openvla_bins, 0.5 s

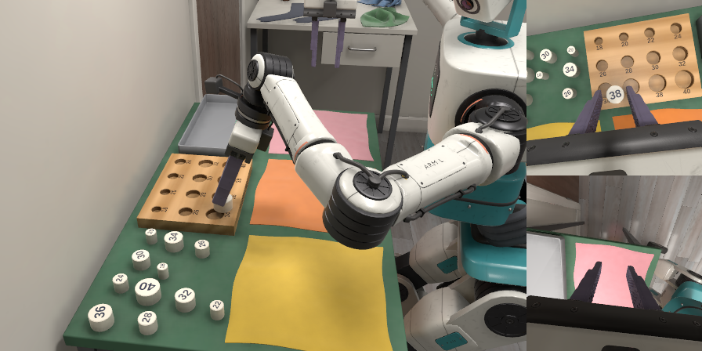R 165 -300 1309, -2 88 47, 99 7 -10, 50. L -78 28 957, -35 76 55, 13 -54 83, 48. Base. Camera 1468, 0 -83 -55

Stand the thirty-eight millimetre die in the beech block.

128 128 128 128 128 128 100 128 143 138 128 128 128 96 128 128 128
